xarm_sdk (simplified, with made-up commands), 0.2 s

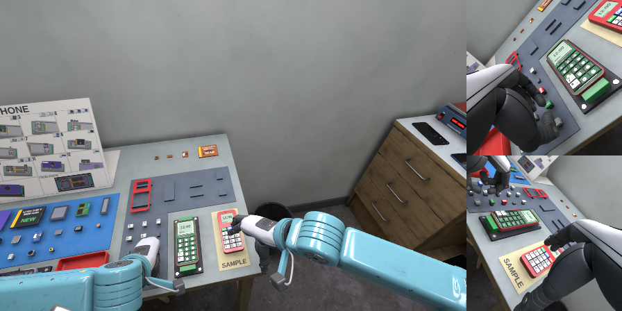R 348 51 908, -11 14 -98, 57 82 6, 96, tips 15 -12 123, 21 106 124, 4 106 125. L 259 256 866, -6 1 -100, -88 -47 5, 4, tips 18 -33 107, 18 -61 108, 7 -43 74. Base. Camera 119 22 1456, 68 19 -71, 27 -96 0
right.set_servo_cartesian([348.2, 50.8, 907.9, 176.8, -10.0, 145.5])
right.set_gripper_position(850)
right.move_thumb(15.0, -12.0, 123.1)
right.move_index(21.2, 105.6, 124.2)
right.move_middle(4.0, 106.3, 125.3)
left.set_servo_cartesian([259.0, 256.5, 865.7, 177.4, 1.9, -61.9])
left.set_gripper_position(36)
left.move_thumb(18.1, -33.1, 106.7)
left.move_index(17.9, -61.2, 108.3)
left.move_middle(6.7, -43.0, 74.3)
base.move(0.0, 0.0, 0.0)

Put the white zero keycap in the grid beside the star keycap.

left.set_servo_cartesian([247.0, 264.3, 858.4, 179.8, 0.4, -63.7])
left.set_gripper_position(34)
left.move_thumb(18.0, -32.7, 106.8)
left.move_index(17.6, -61.1, 108.1)
left.move_middle(6.6, -43.1, 74.0)
base.move(0.1, 0.0, 0.0)
